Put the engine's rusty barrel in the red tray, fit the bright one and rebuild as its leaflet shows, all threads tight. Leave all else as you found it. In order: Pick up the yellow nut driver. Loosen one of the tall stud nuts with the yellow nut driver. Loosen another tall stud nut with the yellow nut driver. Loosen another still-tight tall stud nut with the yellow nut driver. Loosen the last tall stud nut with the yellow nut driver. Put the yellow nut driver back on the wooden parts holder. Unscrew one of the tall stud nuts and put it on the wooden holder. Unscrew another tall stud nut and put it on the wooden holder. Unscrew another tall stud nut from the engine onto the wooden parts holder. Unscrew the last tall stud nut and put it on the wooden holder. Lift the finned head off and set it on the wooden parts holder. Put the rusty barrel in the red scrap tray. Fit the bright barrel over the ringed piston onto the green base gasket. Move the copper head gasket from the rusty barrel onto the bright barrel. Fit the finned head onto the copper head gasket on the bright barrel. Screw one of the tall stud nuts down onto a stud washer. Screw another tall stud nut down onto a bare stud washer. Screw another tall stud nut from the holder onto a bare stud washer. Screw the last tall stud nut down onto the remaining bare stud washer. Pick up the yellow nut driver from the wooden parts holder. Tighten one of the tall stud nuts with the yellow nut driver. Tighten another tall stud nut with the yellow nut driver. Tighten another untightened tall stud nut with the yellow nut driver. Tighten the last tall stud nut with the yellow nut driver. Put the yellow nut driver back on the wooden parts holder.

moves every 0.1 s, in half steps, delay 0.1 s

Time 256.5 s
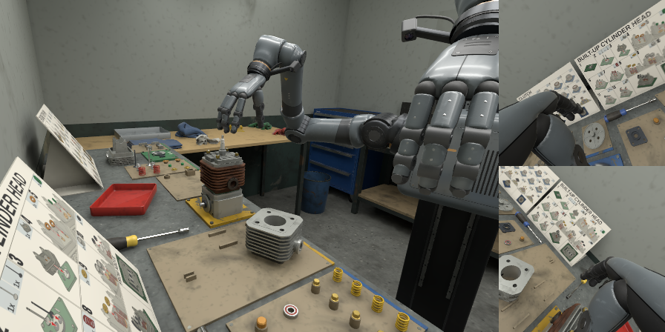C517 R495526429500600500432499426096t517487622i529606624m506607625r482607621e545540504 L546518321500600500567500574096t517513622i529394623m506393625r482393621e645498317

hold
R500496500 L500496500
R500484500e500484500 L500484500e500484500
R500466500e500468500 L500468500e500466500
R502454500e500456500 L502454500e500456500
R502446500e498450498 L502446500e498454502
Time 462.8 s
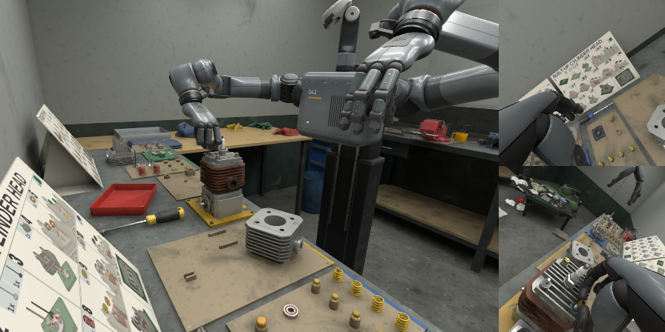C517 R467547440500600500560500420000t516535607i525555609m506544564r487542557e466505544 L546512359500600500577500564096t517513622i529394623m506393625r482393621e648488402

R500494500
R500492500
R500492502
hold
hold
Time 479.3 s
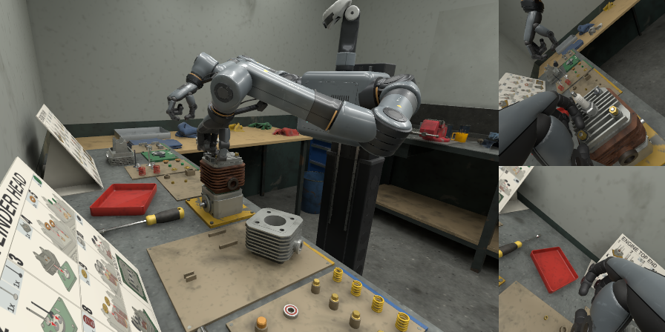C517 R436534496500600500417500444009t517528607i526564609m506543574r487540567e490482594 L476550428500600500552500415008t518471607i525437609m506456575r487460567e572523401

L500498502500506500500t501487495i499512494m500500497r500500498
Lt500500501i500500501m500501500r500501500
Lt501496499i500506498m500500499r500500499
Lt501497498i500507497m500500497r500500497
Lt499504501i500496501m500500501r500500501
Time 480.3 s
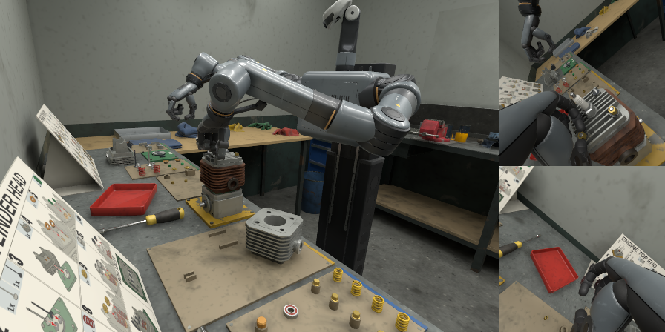C517 R436534496500600500417500444009t517528607i526564609m506543574r487540567e490482594 L475550428500600500550500413000t517463606i525442608m506456572r487460565e571523401

Lt501494497i499508496m500500497r500500497
L500500498500498500500m500500497r500500497
Lm500500497r500500497
L500500498500498500500m500500497r500500497
L500500498500498500500m500500497
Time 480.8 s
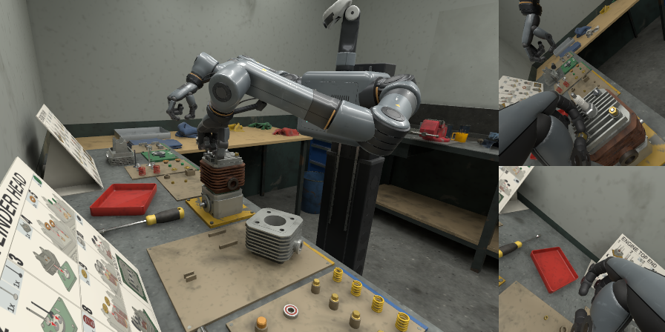C517 R436534496500600500417500444009t517528607i526564609m506543574r487540567e490482594 L475550428500600500551500414000t517463606i525442608m506456567r487460560e571523401

L500500498500496500500m500500497r500499498
L502500496500474500500
L501500494500436500500
L503500494500410500500t501494498m500499499r500499498
L503500494500402500500
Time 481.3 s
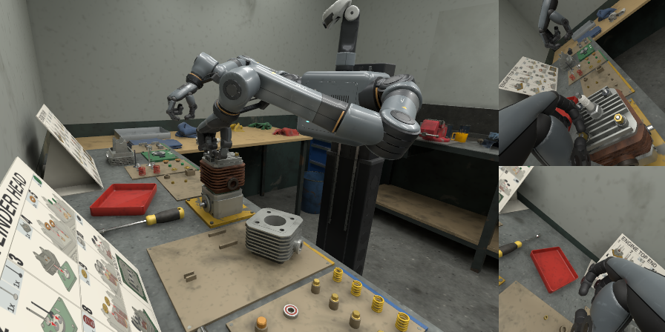C517 R436534496500600500417500444009t517528607i526564609m506543574r487540567e490482595 L476550428500600499581499441000t517463606i525442609m506456564r487458558e579525398

L504502496500402500500
L504502496500402500500
L504502498500402500500
L504502498500402500500
L504502498500400500500
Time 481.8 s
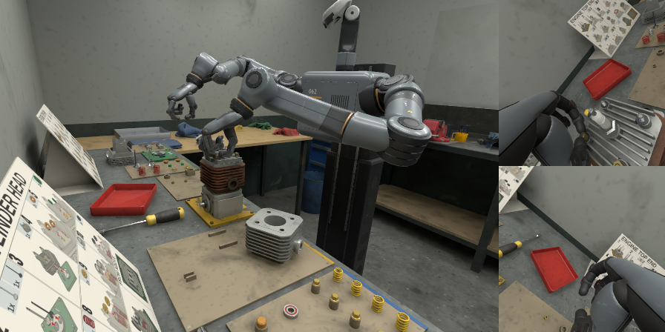C517 R436534496500600500417500444009t517528607i526564609m506543574r487540567e490482594 L477550428501600500596499529000t517463606i525442609m506455564r487458556e580528398

L504502500500400500500
L504502500500424500500
L502502500498464500500
hold
hold
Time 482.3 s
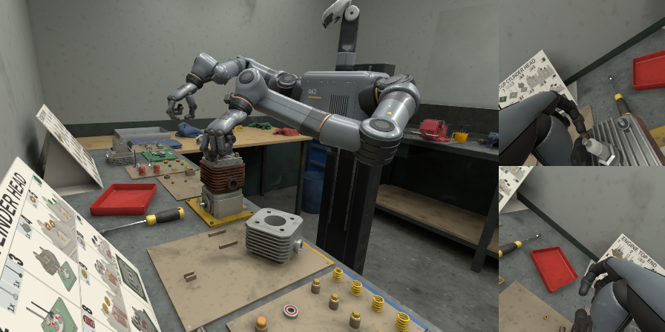C517 R436534496500600500417500444009t517528607i526564609m506543574r487540567e490482594 L477550428500600499567501574000t517464607i525443608m506455564r487458556e571530404

hold
L500500498500500500500
hold
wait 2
L502500498502506500500t501496498i500504497
L500500496502516500500t500499500i500501500
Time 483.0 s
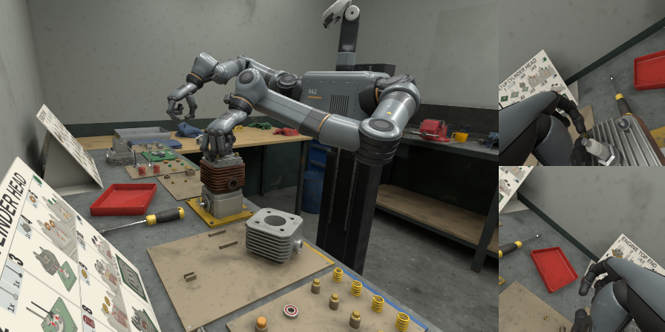C517 R436534496500600500417500444009t517528607i526564609m506543574r487540567e490482594 L477550428500600499567501574000t517464607i525443608m506455564r487458556e571530404

L500502496502548500500t500501500i500499500
L498502496502582500500t500502500i500498500
L498502496500598500500t500502500i500497500
L496500500500600500500t500503500i500497500
L494498502502600500500i500497500
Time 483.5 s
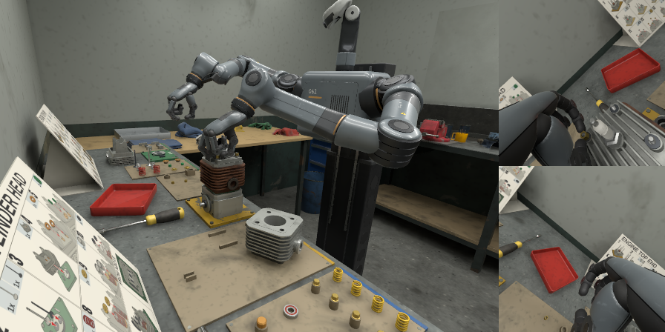C517 R436534495500600500417500444009t517528607i526564609m506543574r487540567e490482594 L477550427501600499597499523002t517466607i525441608m506455564r487458556e581528398

L494498504502600502500t500502500
L496498504502600502500i500498501
L496498502502600502500m500500501r500500501
L496496504504600502500t500501500m500501504r500501503
L497496506504594502500m500501505r500501505
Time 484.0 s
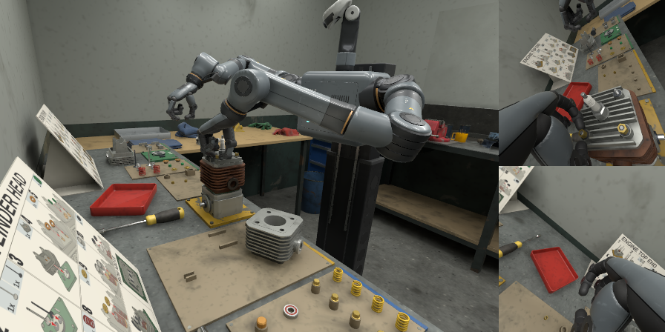C517 R436534495500600500417500444009t517528607i526564609m506543574r487540567e490482594 L476550427500600498577499436006t517469607i525437609m506455564r487458557e576523398

L497496506502558502500i500501499
L498498504500520500500i500501500m500500502
L502498502500504500500m500500503r500501503
Lt501501501m500500504r500501504
Lm500500504r500501504
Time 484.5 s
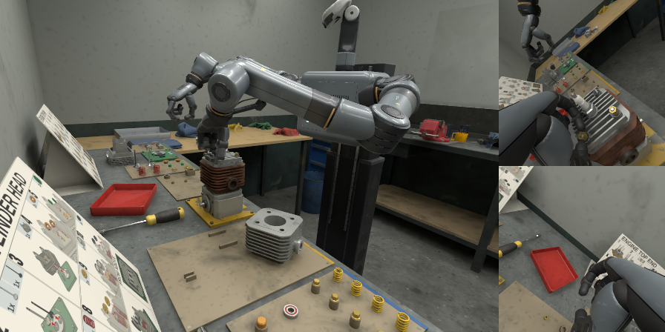C517 R436534496500600500417500444009t517528607i526564609m506543574r487540567e490482594 L475550428499600500549500413006t517469607i525438609m506456570r487460563e571522401

Lt501498501i500503500m500500504r500500503
Lt500495500i500505500
L500500498500498500500i500505500
Lt500496500i500501500
L502500498i500499499
